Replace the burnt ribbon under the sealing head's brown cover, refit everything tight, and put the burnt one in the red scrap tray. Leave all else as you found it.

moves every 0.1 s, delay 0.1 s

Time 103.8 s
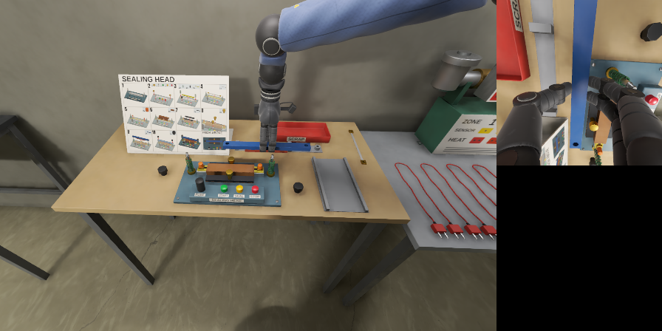C544 R521624406500600499495499400022t500478676i515522677m485522678e609501354 E496543

R509524505e504516505
R501517500e500512505
R499509499e500508503
R499502499e500505502
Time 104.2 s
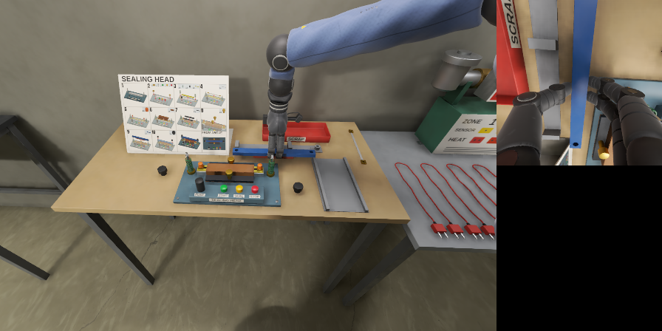C544 R527636409500600499495499400022t500478676i515522677m485522678e612507355 E496543

Re501504501
hold
hold
R499498499
hold
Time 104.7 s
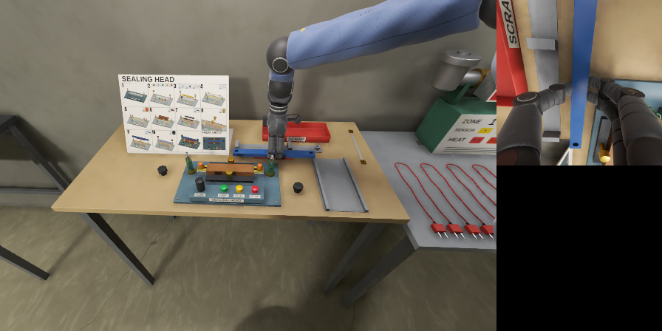C544 R527636409500600500495500400022t500478676i515522677m485522678e612508356 E496543

hold
hold
R499497499
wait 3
R499499499t500516494i500487496m500486496
R499500498t500505499i500496499m500496499
Rt500499500i500501500m500501500
Rt500498500i500502500m500502500
Rt500497500i500503500m500503500
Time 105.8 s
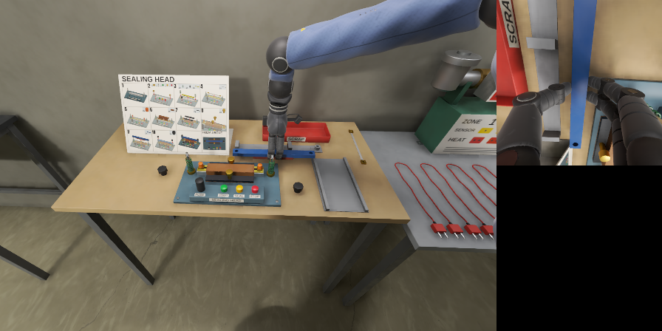C544 R527636409500600500495500400024t500476676i515523678m485523678e612508356 E496543

Rt500497500i500504500m500504500
hold
Rt500498500
Rt500498500
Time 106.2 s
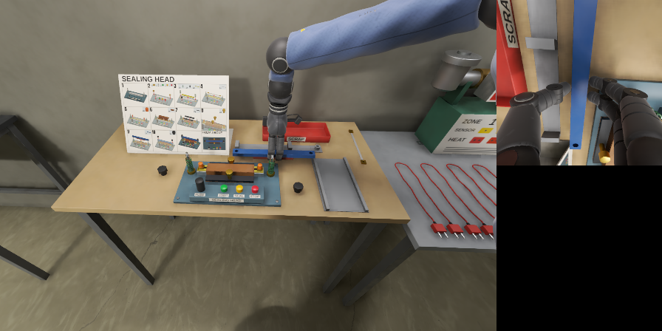C544 R527636409500600500495500400032t500473676i515527678m485527678e612508356 E496543

Rt500498500i500501500m500501500
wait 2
R499496499500501500500
R499490499500503500500
R499483498500507500500
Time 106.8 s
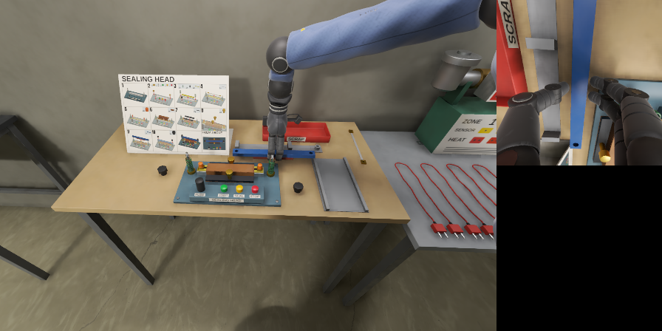C544 R527636409500600500494500400035t500470677i515528678m485528678e612508356 E496543

R496476497500516500500
R492472496500526500500
R484475494500536500500e495497501
R477482491500541500500e489500505
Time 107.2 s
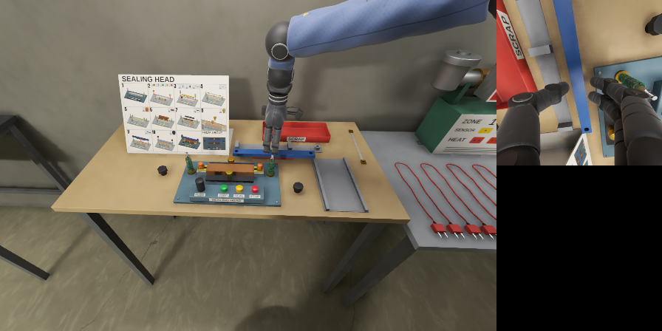C544 R525626408500600500466500406036t500470677i515528678m485528678e613505354 E496543

R472489489500544499500e486505508
R472494488499545499500e485510510
R471497487499545500500e484512511
R471496488500545500500e485510510
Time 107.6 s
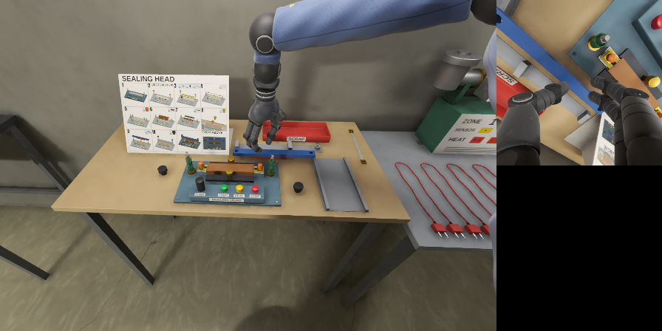C544 R514622404500600500416500445036t500470677i515528678m485528678e608506357 E496543

R471497487500544500500e484511510
R471497487500544500500e483511510
R471497488500545500500e483511510
R470497488500545500500e481510510
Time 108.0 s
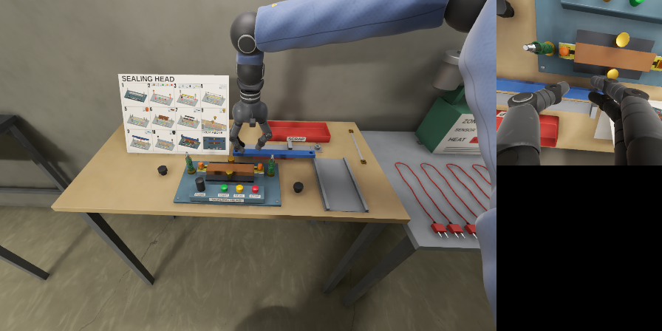C544 R502621399500600500400500507036t500470677i515528678m485528678e601510361 E496543

R471498488500544500500e478496505
R471498487500542500500e477493504
R476502489500537500500e480494503
R482510492500529501500e483492501
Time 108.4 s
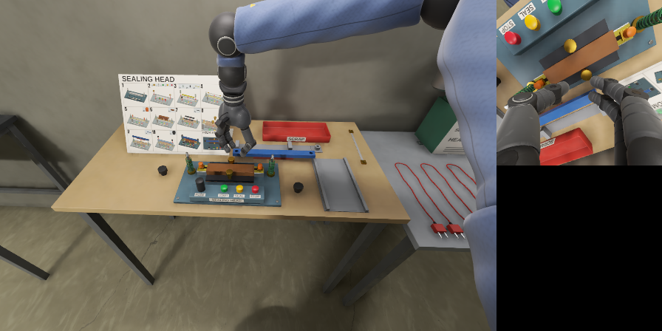C544 R490621394501600500423500564036t500470677i515528678m485528678e591509363 E496543

R490514495500520501500e485487498
R496514497500511500500e491492499
R499509499500505500500e497501501
R500504499e501504501
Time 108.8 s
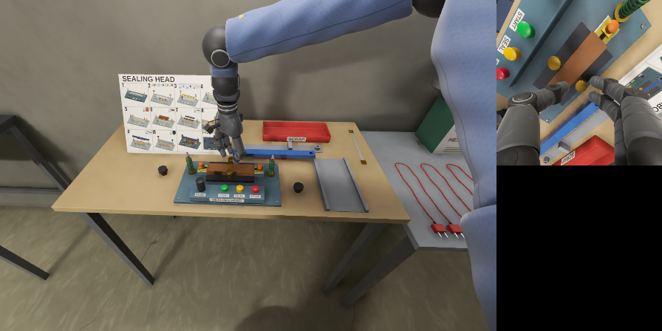C544 R487627393501600500442500581036t500470677i515528678m485528678e585504363 E496543

R500500499
hold
hold
hold
R499500499
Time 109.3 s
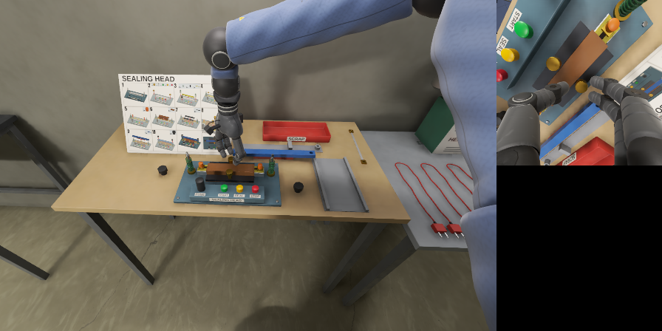C544 R487627393500600500442500582036t500470677i515528678m485528678e585504363 E496543

R499501499
R499501499
R499502498
R499503498
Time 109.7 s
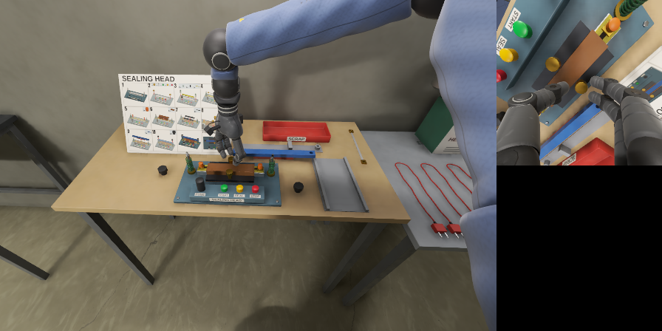C544 R487628393500600500442500582036t500470677i515528678m485528678e584505363 E496543

R500503499
R500502500
R499502499
R499499499
hold
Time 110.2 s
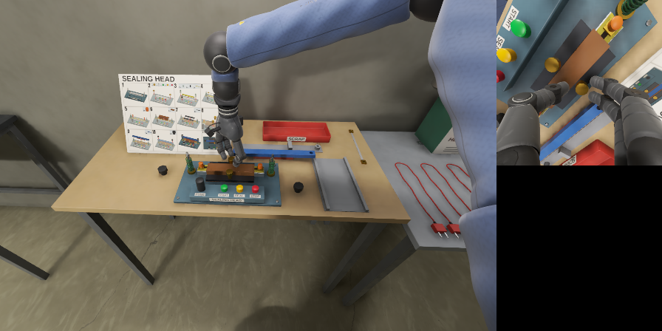C544 R487629393500600500442501582035t500471676i515528678m485528678e584506364 E496543

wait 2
Rt500499500
hold
R499498499t500504500i500496500m500495500
hold
R499498499t500504500i500496500m500495500
Rt500504500i500496500m500495500
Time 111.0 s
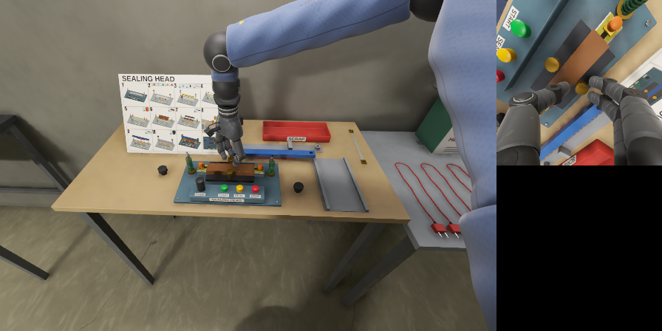C544 R487629393500600500442500582030t500473676i515526678m485525678e584506364 E496543

R499498499500498500500t500504500i500496500m500495500
R499498499500496500500t500504500i500496500m500495500
R499499499500490500500t500504500i500496500m500500499
R500499499500481500500t500504500i500496500m500501499
